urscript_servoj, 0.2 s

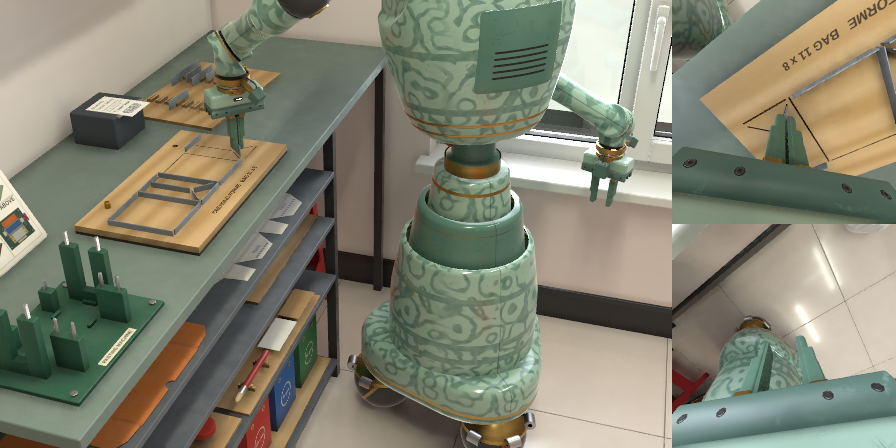R joints 34 -10 142 92 148 79 80, 3 -377 549, 1 1 -100, -87 -50 -1, 30. L joints 87 145 -119 130 90 -66 11, 64 519 851, 2 0 -100, -8 100 0, 1. Torso joints 312. Base. Camera -1539 921 1652, 80 -31 -52, -37 -93 -2
servoj([0.5877, -0.1667, 2.4760, 1.5974, 2.5830, 1.3769, 1.3953]) # right
rq_move(185) # right
servoj([1.5269, 2.5274, -2.0852, 2.2723, 1.5745, -1.1479, 0.1927]) # left
rq_move(253) # left
set_torso([0.312])
set_base([0.000, 0.000, 0.0000])

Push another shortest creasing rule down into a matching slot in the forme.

servoj([0.5872, -0.1660, 2.4766, 1.5941, 2.5839, 1.3732, 1.3965]) # right
servoj([1.5254, 2.5074, -2.1106, 2.2587, 1.5485, -1.1193, 0.1978]) # left
rq_move(255) # left
set_torso([0.313])
set_base([0.000, 0.000, -0.0005])
